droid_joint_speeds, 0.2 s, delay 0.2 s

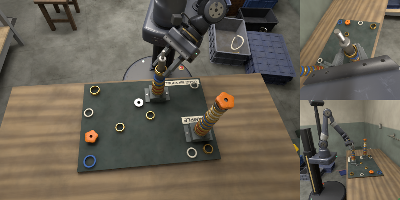R joints -28 21 121 -76 48 -51, 439 19 192, 57 -52 -64, -67 -74 0, 41. Torso joints 510. Base. Camera 820 31 674, -47 -5 -88, -18 98 4

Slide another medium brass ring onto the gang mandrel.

[0.00, 0.14, 0.03, -0.15, -0.03, 0.22, 0.73, 0.000, 0.000, 0.000, 0.00]
